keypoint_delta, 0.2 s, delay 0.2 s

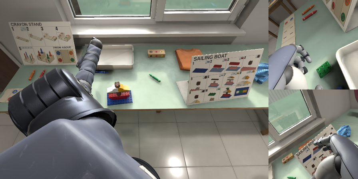R 369 219 190, -53 53 66, 77 -3 64, 96, tips 15 -12 123, 21 106 124, 4 106 125, -13 107 122, -28 104 102. L -324 637 627, -1 100 4, 99 0 16, 36, tips 15 -11 115, 16 -81 113, 6 -44 75, -10 -40 66, -21 -39 60. Base. Head 49 54. Camera 1455, 0 81 58, 100 0 0

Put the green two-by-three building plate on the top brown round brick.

R500500500500500499500500499 L481529516491500495511500487t500493493i501505495m500500499r500500499l500500499 B500500500
